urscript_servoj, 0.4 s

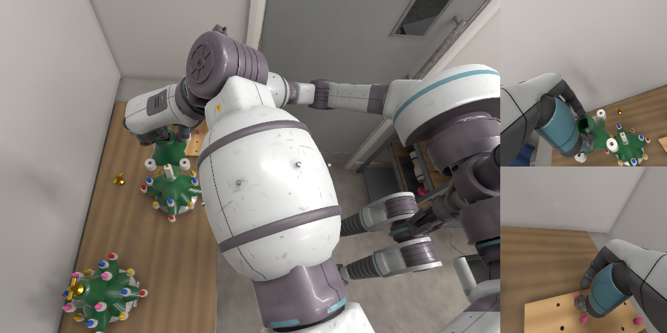R joints 27 44 -6 106 22 -81 60, 690 -476 84, 15 16 -98, 74 -67 0, 8, tips 21 38 153, 23 78 156, 9 54 93. L joints 124 18 -87 95 75 -84 83, 699 -146 503, 0 -13 -99, -100 -4 1, 23, tips 21 -28 153, 23 -86 155, 9 -55 79. Torso joints 540. Base. Camera 614 178 995, -14 -44 -88, -99 12 10
servoj([0.4742, 0.7612, -0.1018, 1.8468, 0.3866, -1.4134, 1.0393]) # right
rq_move(238) # right
set_thumb([0.021, 0.038, 0.153]) # right
set_index([0.023, 0.078, 0.156]) # right
set_middle([0.009, 0.054, 0.093]) # right
servoj([2.1558, 0.3079, -1.5227, 1.6554, 1.3060, -1.4730, 1.4569]) # left
rq_move(206) # left
set_thumb([0.021, -0.028, 0.153]) # left
set_index([0.023, -0.086, 0.155]) # left
set_middle([0.009, -0.055, 0.079]) # left
set_torso([0.540])
set_base([0.000, 0.000, 0.0000])

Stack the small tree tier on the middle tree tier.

servoj([0.4768, 0.7623, -0.0993, 1.8506, 0.3889, -1.4152, 1.0396]) # right
set_index([0.023, 0.078, 0.155]) # right
servoj([2.0693, 0.2095, -1.5891, 1.5800, 1.2056, -1.3790, 1.4896]) # left
rq_move(239) # left
set_thumb([0.023, -0.046, 0.149]) # left
set_index([0.025, -0.068, 0.150]) # left
set_torso([0.539])
set_base([0.000, 0.000, 0.0001])
